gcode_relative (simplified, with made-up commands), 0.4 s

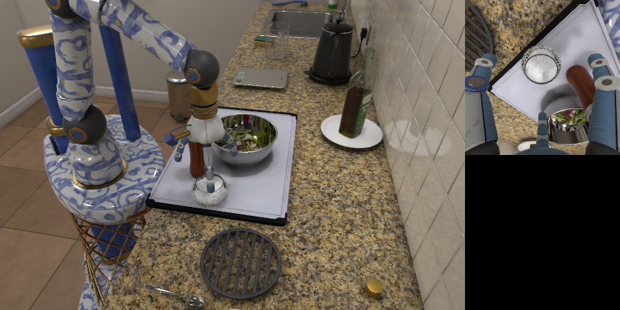R 361 209 122, 0 -1 -100, -90 43 0, 142, tips 0 -82 146, 71 41 147, -71 41 146. Camera 944 -97 665, -66 43 -62, 55 83 -1

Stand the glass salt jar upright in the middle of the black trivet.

G91 G1 X0.9 Y-0.2 Z-43.5 A0.0 B0.0 C0.0 S121.4
M100 (thumb) 0.0 14.4 0.1
M100 (index) -11.3 -6.5 -0.7
M100 (middle) 13.0 -7.7 0.4
